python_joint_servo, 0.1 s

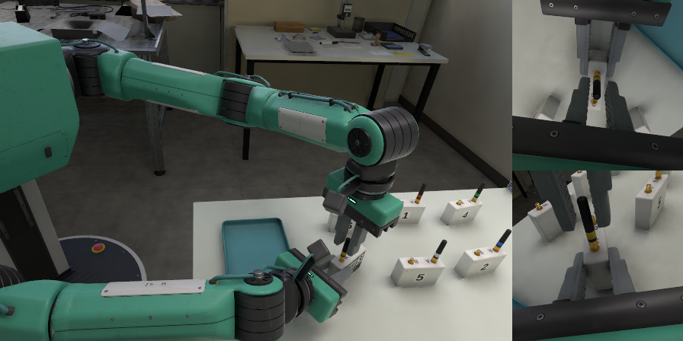R joints 72 -8 -65 37 -64 42 -65, 787 242 40, 20 92 -33, 98 -21 0, 25. L joints 87 21 -65 49 71 -106 97, 788 249 99, 0 1 -100, -95 30 0, 18. Torso joints 442. Camera 876 -177 517, -46 68 -57, 80 59 7
right.servo_j([1.265, -0.135, -1.129, 0.650, -1.117, 0.732, -1.126])
right.gripper.move(0.025)
left.servo_j([1.525, 0.366, -1.127, 0.848, 1.238, -1.856, 1.692])
left.gripper.move(0.018)
torso.move(0.442)

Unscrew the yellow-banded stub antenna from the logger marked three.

right.servo_j([1.265, -0.136, -1.129, 0.648, -1.117, 0.733, -1.127])
right.gripper.move(0.000)
left.servo_j([1.530, 0.367, -1.141, 0.844, 1.252, -1.853, 1.197])
